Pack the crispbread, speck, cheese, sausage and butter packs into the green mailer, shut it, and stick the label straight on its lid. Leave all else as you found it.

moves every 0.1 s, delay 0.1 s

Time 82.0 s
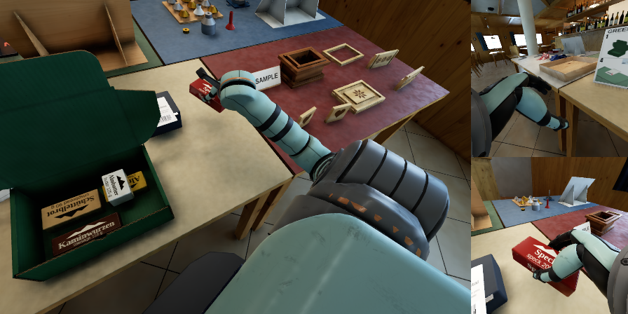C555 R493605383442577528544500590045t513510605i518568605m504566606e566603325 L379606182466571561594521528066t513500604i518422605m504422605e468557113 E452550

B477551431
B479547436
B481541445
B485532456
B489522469
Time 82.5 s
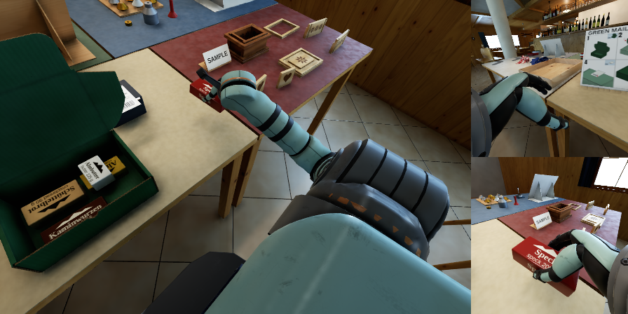C555 R493604384442576529544500590045t513510605i518568605m504566606e568603324 L379606183466571561594521528066t513500604i518422605m504422605e467557113 E452550

B494512484
hold
hold
hold
hold
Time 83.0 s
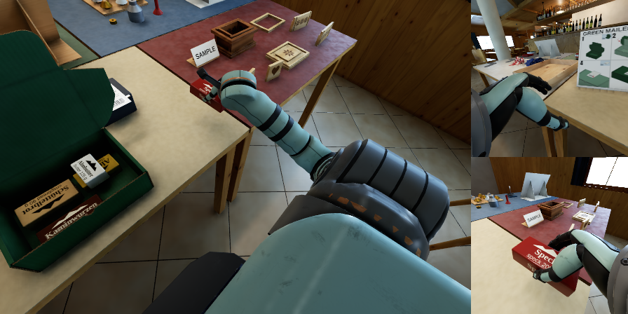C555 R493605384442577528544500590045t513510605i518568605m504566606e569603320 L379606182466572561594521528066t513500604i518422605m504422605e464557111 E452550

hold
hold
hold
hold
E503500
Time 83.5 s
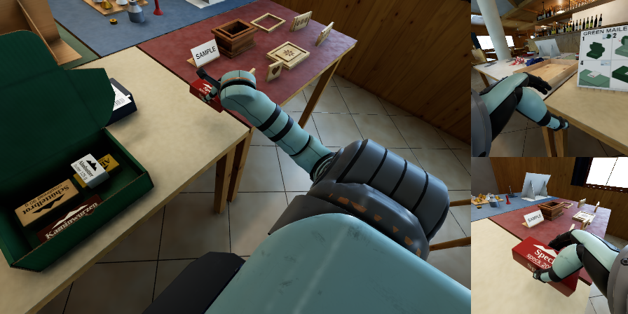C555 R493605384442577528544500590045t513510605i518568605m504566606e569603320 L379606182466572561594521528066t513500604i518422605m504422605e464557111 E452550

E519500
E547500
E580500
E610500
E630500
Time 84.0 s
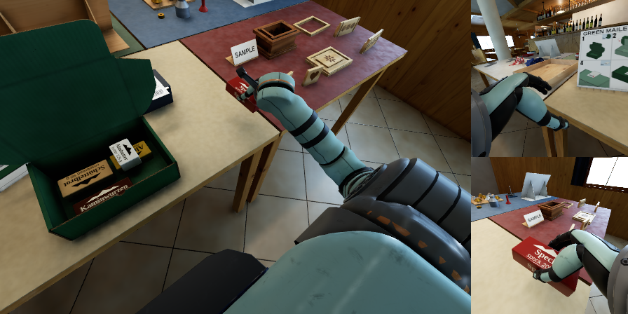C557 R536604379453577544568500573045t513510605i518568605m504566606e591603297 L370606219485572568598521500066t513500604i518422605m504422605e431557126 E469550

E638500
E631500
E612500
E582500
hold
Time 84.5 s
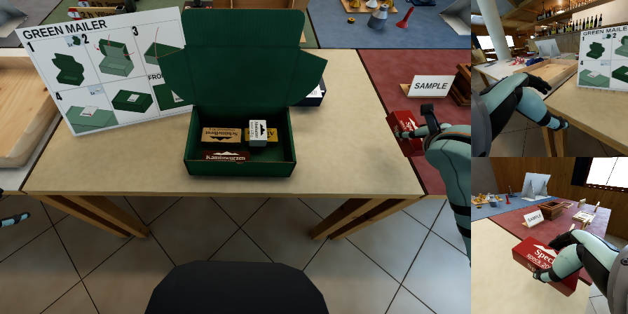C558 R614604331487577563598500521045t513510605i518568605m504566606e611603233 L385605297527572565580521443066t513500604i518422605m504422605e382557186 E504550

hold
hold
Rt503526495m500487496
hold
hold
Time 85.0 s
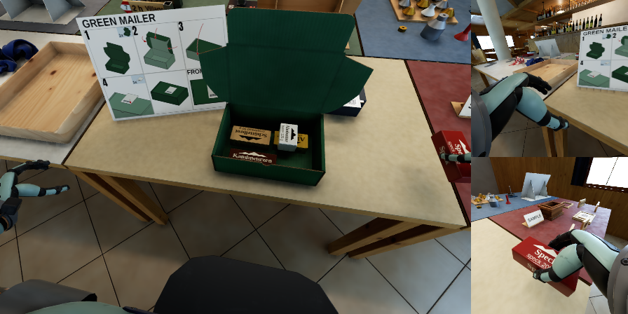C558 R624604318494577564600500510045t514510605i518568605m503566605e610603220 L393605309534572561573521435066t513500604i518422605m504422605e377557200 E511550

hold
R494497501500498500500 L504500504501499501500t500496500i500504500m500504500
R487497503500495500500 L510501510502499503500t500490500i500509500m500510500
R477497506500491500500 L518503519503498506500t500488500i500512500m500512500
R466496509500488500500 L526504527505497508500t500488500i500512500m500512500
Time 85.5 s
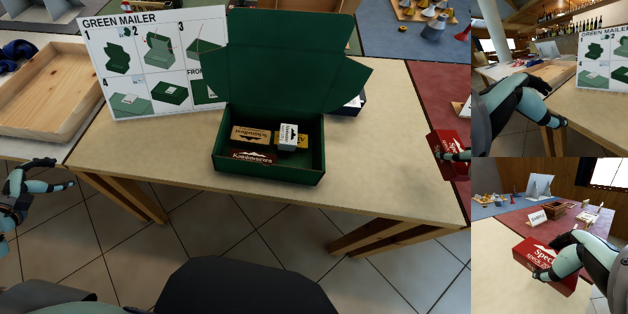C558 R619604320489577563599500517045t514510605i518568605m503566605e610603222 L398607315529571564573527437050t513492605i518429605m504430605e377565204 E511550

R459496512499485499500e500500511 L532504533505497509500t500493500i500507500m500504500e503553540
R455496514500483499500e501498513 L536502536504498508500t500494500m500502500e505551548
R453496514500482500500e499499515 L538497536503500507500t500501500i500502500m500502500e510546552
R453496514499482500500t501526495e498500518 L538493535502501506500t500497500i500503500m500504500e513539553
R453497513499482500500e497500520 L538488533500502503500t500495499i500505499m500502499e514531554
